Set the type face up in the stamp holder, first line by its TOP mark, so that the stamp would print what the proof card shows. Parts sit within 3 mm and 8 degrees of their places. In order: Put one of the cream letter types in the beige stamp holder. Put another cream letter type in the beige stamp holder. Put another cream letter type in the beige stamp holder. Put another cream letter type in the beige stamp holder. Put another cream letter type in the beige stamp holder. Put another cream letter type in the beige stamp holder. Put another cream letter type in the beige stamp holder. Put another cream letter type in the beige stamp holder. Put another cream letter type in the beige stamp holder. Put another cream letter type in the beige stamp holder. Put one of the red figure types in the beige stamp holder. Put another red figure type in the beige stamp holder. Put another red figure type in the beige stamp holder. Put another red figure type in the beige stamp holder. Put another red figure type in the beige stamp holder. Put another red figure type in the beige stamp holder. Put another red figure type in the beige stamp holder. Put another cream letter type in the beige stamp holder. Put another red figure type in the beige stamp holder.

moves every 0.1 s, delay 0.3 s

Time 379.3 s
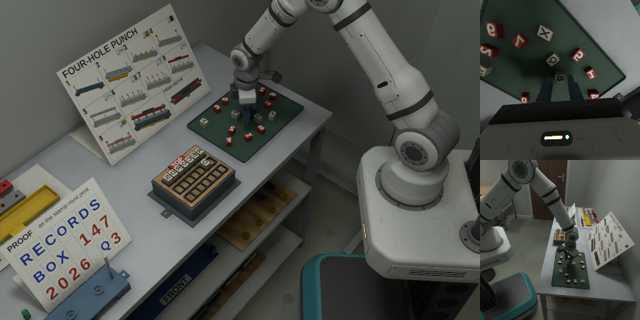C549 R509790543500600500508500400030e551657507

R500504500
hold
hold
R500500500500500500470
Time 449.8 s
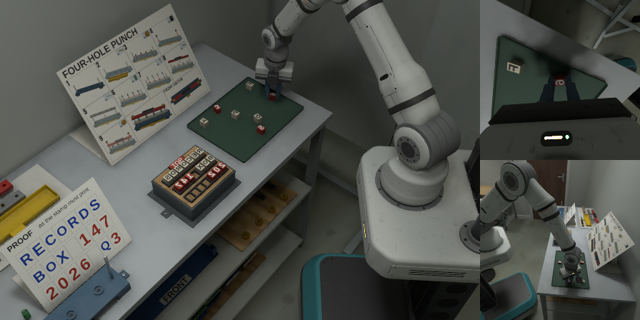C549 R531795571500600500598500481021e563663525

R500496500
R500491500
R499479499
R498467497
R494461488500502499500
R489461477501504499500
R482470464502505500500
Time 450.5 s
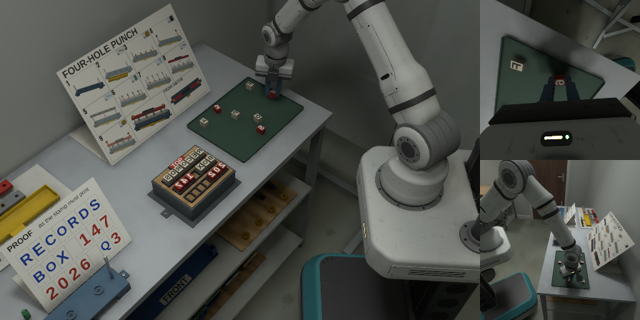C549 R531790571500600500598500481021e564660523

R477481453502507500500
R473491447502508500500
R472497444502508500500
R472500443503509501500
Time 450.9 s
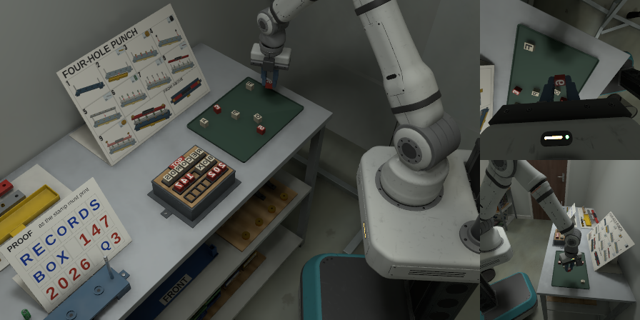C549 R526775562500600502597500476021e566649511

R471500443503509501500
R471500443502508501500
R471500443502508501500
R472500442502509501500
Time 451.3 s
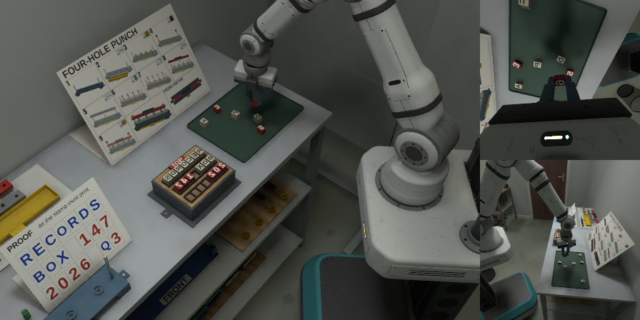C549 R514772538501600506593502464021e560644496

R472499442502509501500
R471500443502509501500
R471500443502509502500
R473500445503508502500
